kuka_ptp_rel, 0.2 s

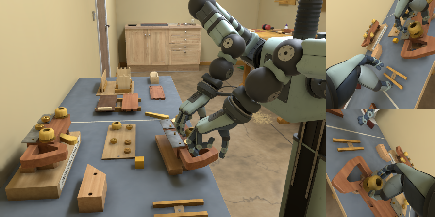R joints 128 1 71 121 68 11 19, 413 34 985, 0 0 -100, 99 16 0, 46, tips 12 10 104, 20 68 105, 5 68 105, -9 35 50. L joints 141 65 53 131 54 -1 -52, 435 216 1020, 0 -1 -100, -87 49 0, 46, tips 13 -10 105, 20 -69 106, 5 -68 105, -9 -34 55. Torso joints 725. Base. Camera 675 746 1357, -22 -90 -37, -97 24 0

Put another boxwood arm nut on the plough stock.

R: PTP_REL {A1 1.91, A2 3.21, A3 0.76, A4 0.65, A5 -0.69, A6 -1.54, A7 -3.82}
R: GRIP(51.5)
R: SET_thumb({thumb_x 0.7, thumb_y -5.3, thumb_z 0.0})
R: SET_index({index_x 0.0, index_y 5.8, index_z 0.0})
R: SET_middle({middle_x 0.0, middle_y 5.9, middle_z 0.0})
R: SET_ring({ring_x 1.0, ring_y -1.6, ring_z 1.5})
L: PTP_REL {A1 -0.03, A2 -0.10, A3 0.01, A4 -0.02, A5 -0.02, A6 0.01, A7 0.06}
L: GRIP(46.5)
